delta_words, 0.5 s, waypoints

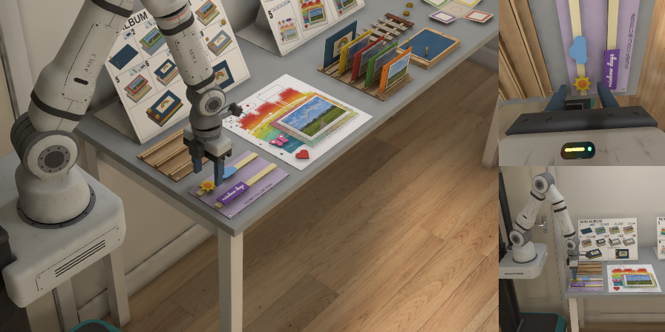R -84 1234 1444, 0 100 0, 74 0 -67, 58. Base. Camera 1286, 1 64 77, 100 -1 0

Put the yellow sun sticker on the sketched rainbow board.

R right 1 down 28 near 1 tipaway 0 B500500500
